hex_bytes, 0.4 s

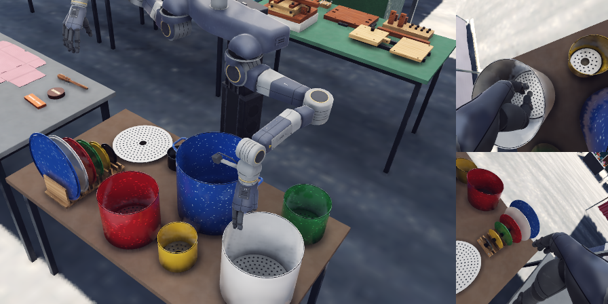R -544 824 1646, 4 99 14, -28 14 -95, 96, tips 15 -12 123, 21 106 124, 4 106 125, -13 107 122, -28 104 102. L 100 1048 989, 16 86 48, 22 -51 83, 28, tips 23 -76 100, 23 -119 118, 4 -119 123, -10 -38 59, -21 -37 54. Base. Camera 1345, 3 64 77, 100 -5 0

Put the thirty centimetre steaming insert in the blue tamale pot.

800800800800800800000800800800800800800800800800800800800800800800C969878468226A0A1BB4B800800800800800800800800800800800800800800800800800800
